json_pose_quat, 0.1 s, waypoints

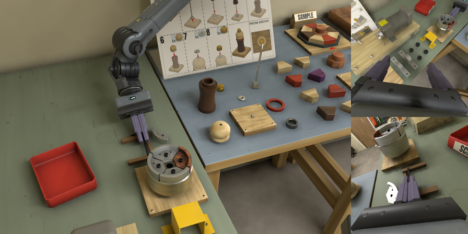R 477 -427 24, 35 80 -49, 87 -47 -14, 4. L 611 88 214, 25 -65 -72, -96 -25 -11, 94. Base. Camera 877 140 705, -50 -55 -66, -74 67 0
{"right": {"position": [0.477, -0.427, 0.024], "rotation": [0.308, -0.759, -0.413, -0.398], "gripper": 0.004}, "left": {"position": [0.611, 0.088, 0.214], "rotation": [0.189, 0.720, -0.583, 0.325], "gripper": 0.094}, "base": [0.000, 0.000, 0.000]}

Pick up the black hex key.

{"right": {"position": [0.478, -0.415, 0.091], "rotation": [0.333, -0.818, -0.311, -0.351], "gripper": 0.000}}
